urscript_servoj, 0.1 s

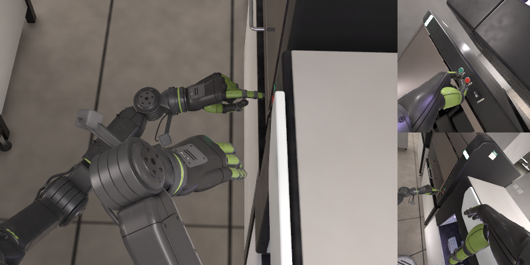R joints 154 12 -92 73 -65 101 -117, 360 -2 1463, 0 0 -100, 100 0 0, 96, tips 15 -12 123, 21 106 124, 4 106 125, -13 107 122, -28 104 102. L joints 43 19 -4 60 104 -45 -78, 712 209 1074, 68 -54 -49, -38 31 -87, 0, tips 33 -78 95, 28 -110 121, 5 -40 64, -10 -37 59, -22 -37 55. Torso joints 477. Camera 114 -290 2241, 34 38 -86, 73 -68 -1
servoj([2.6958, 0.2084, -1.6011, 1.2689, -1.1393, 1.7705, -2.0449]) # right
rq_move(0) # right
set_thumb([0.015, -0.012, 0.123]) # right
set_index([0.021, 0.106, 0.124]) # right
set_middle([0.004, 0.106, 0.125]) # right
set_ring([-0.013, 0.107, 0.122]) # right
set_little([-0.028, 0.104, 0.102]) # right
servoj([0.7590, 0.3302, -0.0688, 1.0480, 1.8076, -0.7823, -1.3665]) # left
rq_move(255) # left
set_thumb([0.033, -0.078, 0.095]) # left
set_index([0.028, -0.110, 0.121]) # left
set_middle([0.005, -0.040, 0.064]) # left
set_ring([-0.010, -0.037, 0.059]) # left
set_little([-0.022, -0.037, 0.055]) # left
set_torso([0.477])

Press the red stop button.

servoj([2.6948, 0.2103, -1.6017, 1.2696, -1.1400, 1.7701, -2.0456]) # right
servoj([0.7865, 0.2970, -0.0652, 0.9793, 1.8125, -0.7864, -1.4220]) # left
set_thumb([0.033, -0.079, 0.095]) # left
set_index([0.029, -0.110, 0.121]) # left
